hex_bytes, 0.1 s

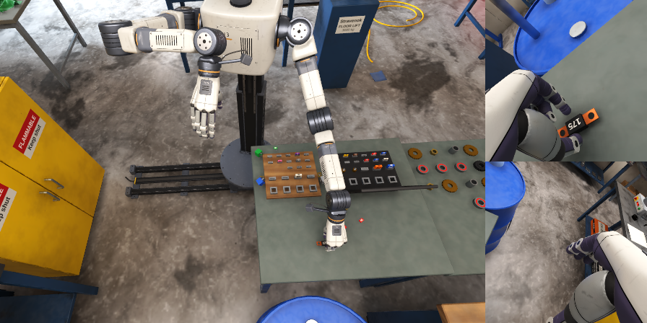R -111 639 524, 0 100 0, -22 0 -98, 96, tips 15 -12 123, 21 106 124, 4 106 125, -13 107 122, -28 104 102. L 298 1111 260, 0 100 0, -1 0 100, 16, tips 15 -25 124, 15 -68 125, 6 -44 74, -10 -40 66, -21 -39 59. Base. Camera 2019, -3 86 50, 100 4 0

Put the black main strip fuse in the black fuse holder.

8008008008008008000008008008008008008008008008008008008008008008008047FF82E800800800D4B800800800800800800800800800800800800800800800800800800
